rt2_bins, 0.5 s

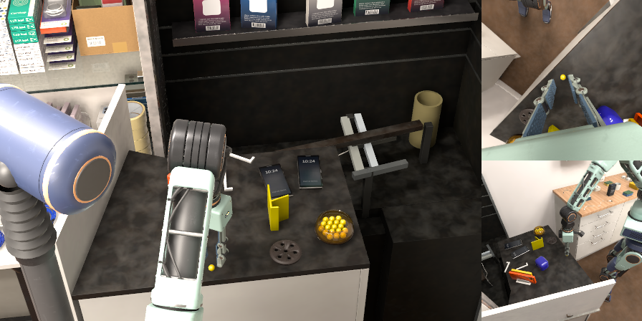R 364 384 54, 1 -1 -100, -50 87 -1, 33. Camera -272 -669 1463, 42 61 -67, 80 -59 -3

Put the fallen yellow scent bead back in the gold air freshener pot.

0 127 130 119 128 128 128 195
